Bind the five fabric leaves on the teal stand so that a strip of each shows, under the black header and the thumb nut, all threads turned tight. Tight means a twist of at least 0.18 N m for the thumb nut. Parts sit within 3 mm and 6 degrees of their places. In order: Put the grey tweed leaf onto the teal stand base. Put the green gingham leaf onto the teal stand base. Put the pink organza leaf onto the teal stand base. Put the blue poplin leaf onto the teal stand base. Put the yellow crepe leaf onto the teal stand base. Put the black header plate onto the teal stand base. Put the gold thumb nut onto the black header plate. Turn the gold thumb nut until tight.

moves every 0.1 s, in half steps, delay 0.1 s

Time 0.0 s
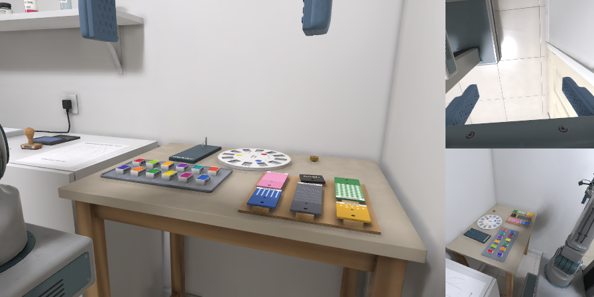C514 R498499292500600500594500466110e423435338

hold
R500504508500510500500
R500508520500526500494
R502516541500552500500
R503526561500580500496
R506532575500596500500
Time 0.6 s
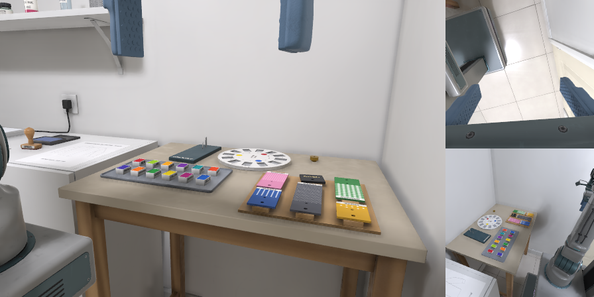C514 R499501298500600500582500442100e422434340

R506534580500604500495
R506534580500606500500
R505534582500606500496
R503536581500606500500
R505536579501606499496
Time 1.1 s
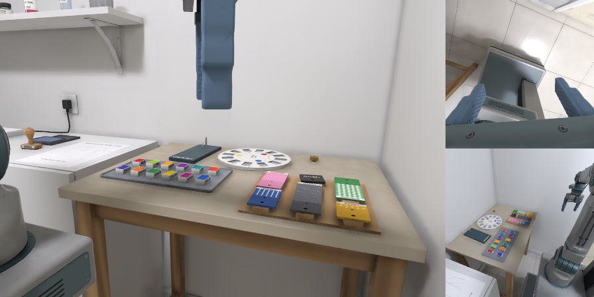C514 R499510319500600500502500400091e418434345

R506534580501606499500
R506534580500606500495
R505534582500606500500
R505534579501608499496
R505534579501608499500
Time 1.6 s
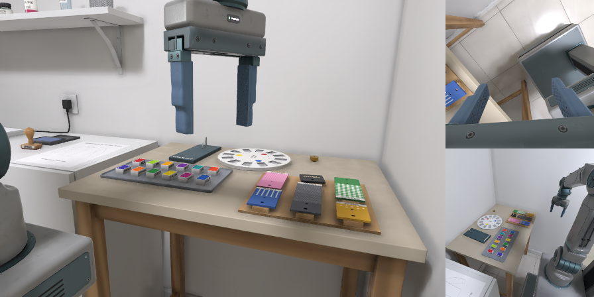C514 R500519340500600500420500440078e417433348

R505536579501606499496
R506534580500606500500
R505532579500604500500
R503528566501588499500
R503522547501562499500
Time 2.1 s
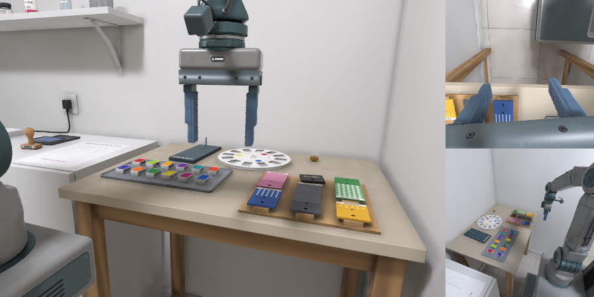C514 R501528361499600500405500530074e421434349

R502510527501536499500
R502504510500516500497
R500500503500504500497
hold
hold
hold
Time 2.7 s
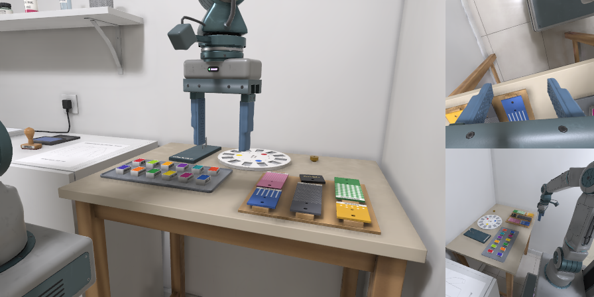C514 R501531365500600500414500551071e423434349

hold
B499500504
B498500510
B497500518
B497500526
B496500533
B495500539
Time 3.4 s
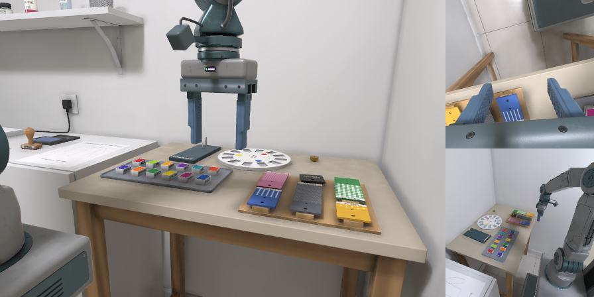C514 R500531369500600500412500547071e422434349

B493500545
B492500551
R499500501 B491500557
B491499562
B490499567
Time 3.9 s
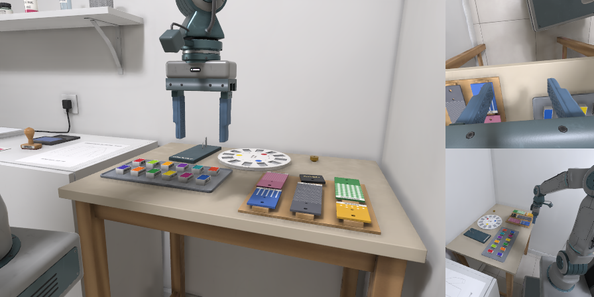C514 R492531381500600500405500531071e419434349

B490499571
B489499575
B488499579
B488499582
B487499584
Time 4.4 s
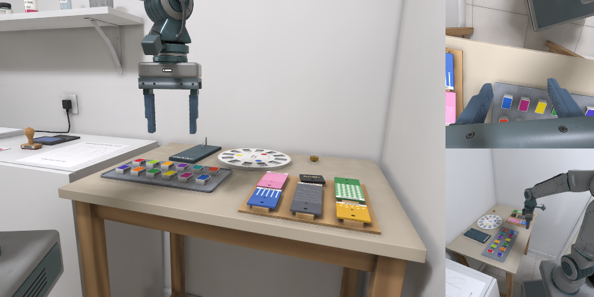C514 R475531396500600500400500506071e413434346

B487499586
B487499588
B487499589
B487499590
B487499589
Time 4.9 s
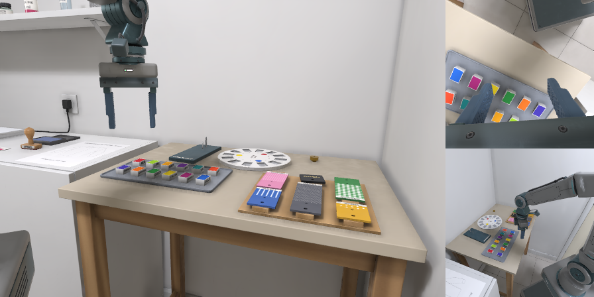C514 R451531409500600500403500475071e408434342

B487499588
B487499586
B488499584
B488499582
B488499578
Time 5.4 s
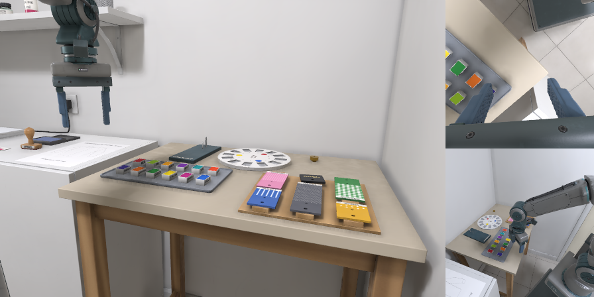C514 R425531413500600500416500446071e404434336

B489499575
B490499570
B490499565
B491499560
B492499554
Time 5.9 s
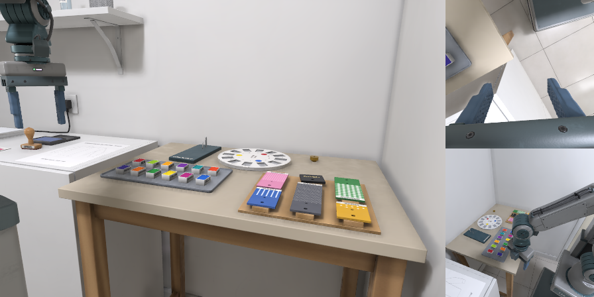C514 R402531410500600500433500426071e402434330

B493499549
B493499542
B494499536
R501500501 B496499529
B497499523
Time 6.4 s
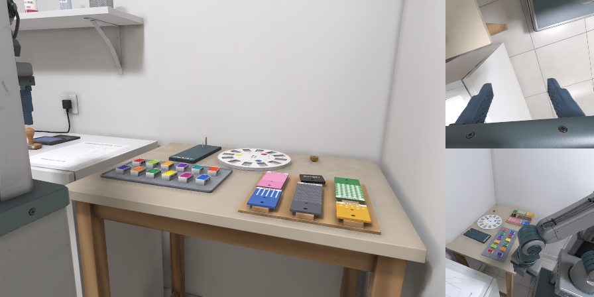C514 R388531405500600500447500415071e402434326

B498499516
B499499509
B499499501
R500500500 B498499494
B496499486
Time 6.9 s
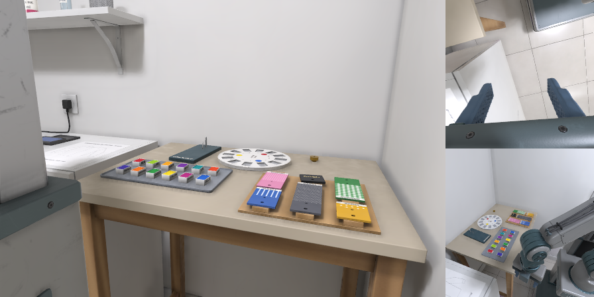C514 R384531403500600500451500413071e402434325

B494499476
R501500501 B491500467
R503500500 B489500458
R503500500 B487500451
B485500445
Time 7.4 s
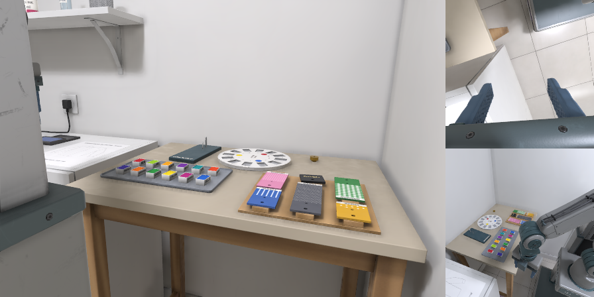C514 R396531404500600500444500417071e407434325

B483500438
B481501431
B480501424
B479501419
R503500500 B478502415
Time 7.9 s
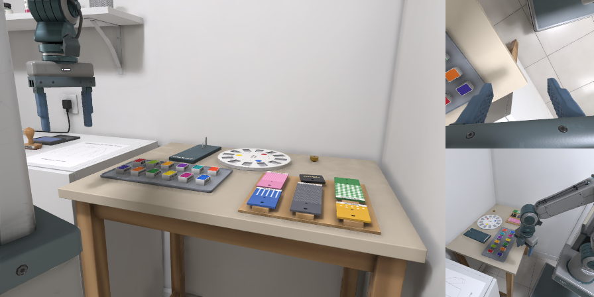C514 R425531403500600500428500431071e419434323

B476502411
B475502408
B475502408
B475503406
B475503406
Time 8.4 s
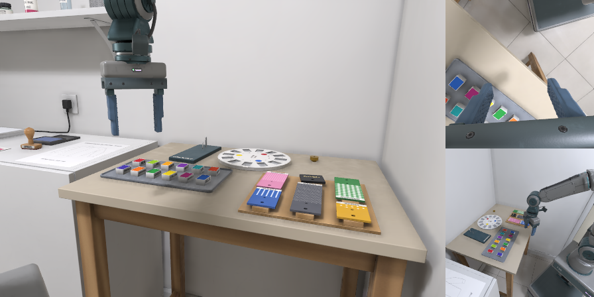C514 R464531391500600500411500455071e435434317

B475503407
B475503411
B475503413
B476503417
B478502421
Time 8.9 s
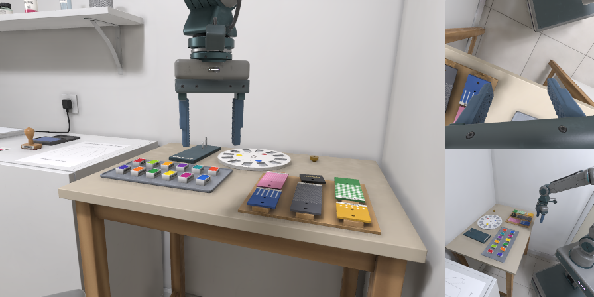C514 R497531369500600500402500482071e449434305

R499500501 B479502427
B481502432
B482502437
B484502444
B486502452
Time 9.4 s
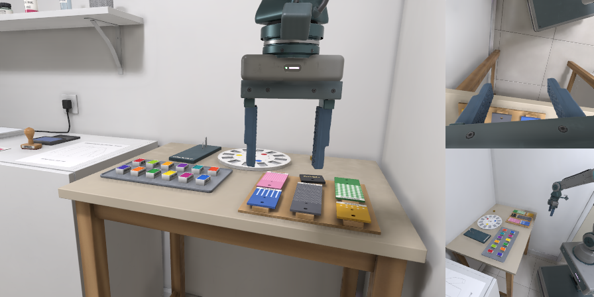C514 R523531338500600500401500512071e457434292

B488502460
R499500501 B490501467
B492501474
B494501481
R499500501 B497501489
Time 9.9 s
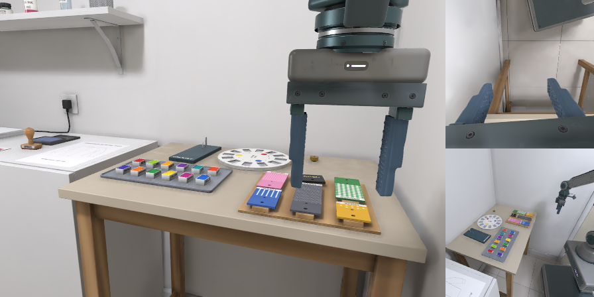C514 R531531321500600500403500525071e460434284

R499500501 B501501496
B509501498
B521501496
R500500503 B534501491
B545500486
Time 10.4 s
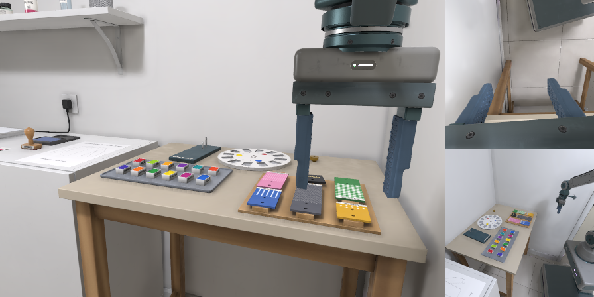C514 R532530322500600500404500527071e461434287

B554500482
B561499482
B565499482
B567499481
B566499483
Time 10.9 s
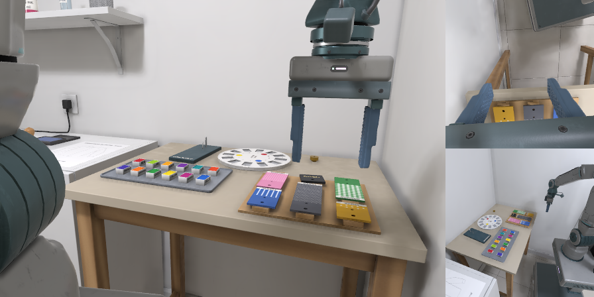C514 R537531347500600500405500531071e464434315

B564498484
B558498485
B550498488
B540499492
B529499495
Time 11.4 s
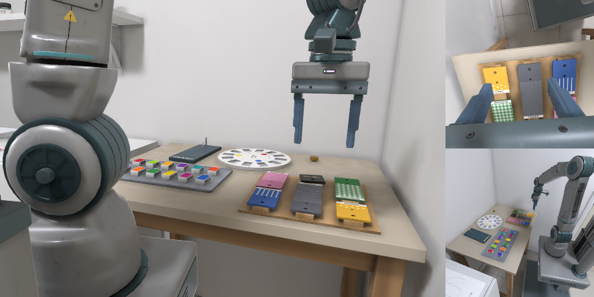C514 R545531374500600500407500536071e470434345

B516499497
hold
hold
hold
hold
